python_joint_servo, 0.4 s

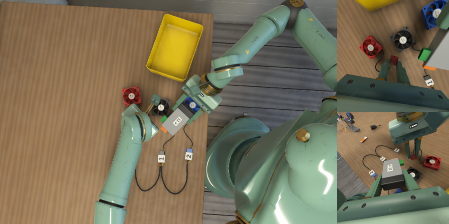R joints 74 31 -70 123 -127 64 -17, 416 61 113, 7 78 -62, 100 -8 1, 52. L joints 114 42 -109 110 -111 78 -52, 510 151 66, 13 -15 -98, -98 13 -15, 20. Torso joints 237. Camera 402 140 1041, 6 -6 -100, -77 -63 -1
right.servo_j([1.296, 0.535, -1.224, 2.149, -2.212, 1.125, -0.303])
right.gripper.move(0.052)
left.servo_j([1.986, 0.724, -1.900, 1.921, -1.941, 1.357, -0.915])
left.gripper.move(0.020)
torso.move(0.237)

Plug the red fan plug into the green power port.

right.servo_j([1.295, 0.536, -1.223, 2.150, -2.212, 1.124, -0.303])
right.gripper.move(0.042)
left.servo_j([1.988, 0.746, -1.886, 1.933, -1.891, 1.292, -1.225])
left.gripper.move(0.000)
